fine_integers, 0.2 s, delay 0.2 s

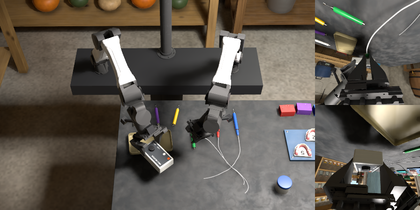R 521 -60 96, 47 41 -78, -68 74 -1, 70. L 494 119 118, 17 -53 -83, 82 55 -18, 10. Camera 1420 18 1496, -62 -3 -78, -2 100 -2
52064,-5951,9622,-9091,23207,2992,6991,49428,11890,11771,11943,23850,-5793,979

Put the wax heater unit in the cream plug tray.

47731,-4040,9877,-7457,23938,2395,5990,50469,9699,10881,12058,23835,-5805,0
